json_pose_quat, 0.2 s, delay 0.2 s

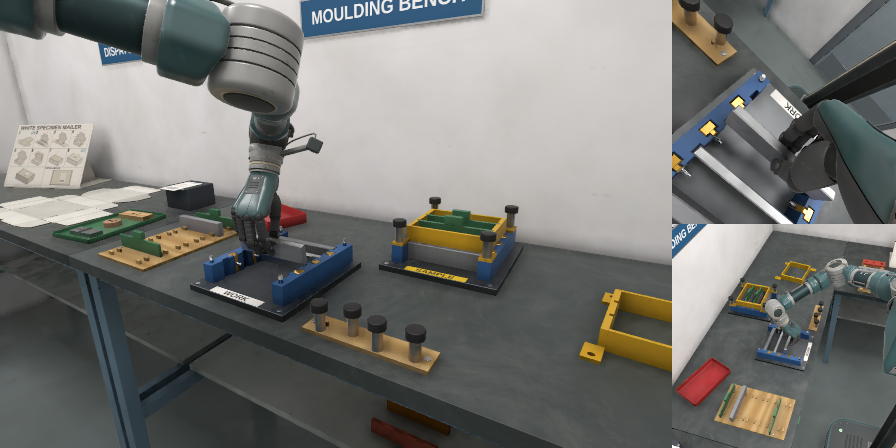R 491 -205 77, 21 0 -98, -96 -17 -20, 5, tips 16 38 124, 20 59 126, 4 57 125, -13 54 121, -27 53 109. Base. Camera -46 -713 347, 79 53 -30, 54 -84 -3
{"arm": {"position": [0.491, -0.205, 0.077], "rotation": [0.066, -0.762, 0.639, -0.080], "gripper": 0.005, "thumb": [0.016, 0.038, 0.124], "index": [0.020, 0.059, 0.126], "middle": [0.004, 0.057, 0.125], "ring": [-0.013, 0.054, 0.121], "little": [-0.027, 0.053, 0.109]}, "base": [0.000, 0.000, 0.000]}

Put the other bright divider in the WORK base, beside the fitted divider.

{"arm": {"position": [0.491, -0.205, 0.073], "rotation": [0.071, -0.756, 0.645, -0.083], "gripper": 0.000, "thumb": [0.012, 0.071, 0.106], "index": [0.020, 0.032, 0.112], "middle": [0.004, 0.046, 0.119], "ring": [-0.011, 0.048, 0.119], "little": [-0.028, 0.054, 0.109]}}
